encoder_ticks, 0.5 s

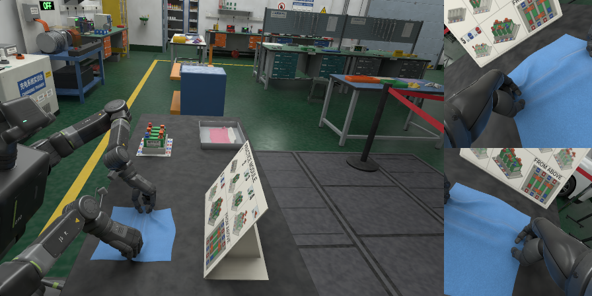R joints 120 49 -94 130 64 -76 90, 493 -115 813, -1 18 -98, 100 -2 -1, 2, tips 16 34 122, 16 60 123, 7 42 71, -10 40 64, -22 40 58. L joints 135 42 -111 128 66 -65 96, 498 86 813, -1 -18 -98, -100 2 1, 2, tips 16 -34 122, 16 -59 123, 7 -43 72, -10 -40 65, -22 -40 57. Torso joints 102. Base. Camera 698 -784 1513, 7 90 -44, 100 -4 8
3416,2604,974,3528,2774,1183,3075,2,16,34,122,16,60,123,7,42,71,-10,40,64,-22,40,58,3580,2522,787,3501,2804,1313,3144,2,16,-34,122,16,-59,123,7,-43,72,-10,-40,65,-22,-40,57,102,0,0,2048

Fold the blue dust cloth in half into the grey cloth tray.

3415,2603,972,3528,2774,1182,3075,32,14,15,125,14,79,126,6,43,74,-10,40,66,-22,40,59,3577,2520,785,3501,2803,1312,3145,32,13,-14,125,13,-80,127,7,-43,74,-10,-40,66,-22,-40,58,102,0,0,2048
